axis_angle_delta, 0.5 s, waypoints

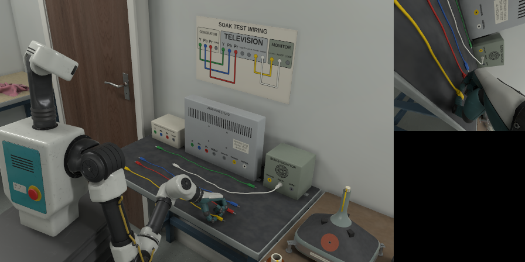R 379 -403 782, -10 -53 -85, 96 -26 5, 6, tips 17 32 106, 18 61 108, 6 43 74, -10 40 66, -22 39 60. Base. Camera -660 -808 1703, 81 39 -44, 43 -90 0

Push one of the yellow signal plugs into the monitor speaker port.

position: -0.3 0.0 -0.6; rotation: 0.28 0.96 0.00 0.8; gripper: 0.0; thumb: 0.3 2.5 -1.4; index: 0.6 -2.4 -1.7; middle: 0.0 0.0 -0.3; ring: 0.0 0.0 -0.3; little: 0.1 0.1 -0.3
base: 0.0 0.0 0.0
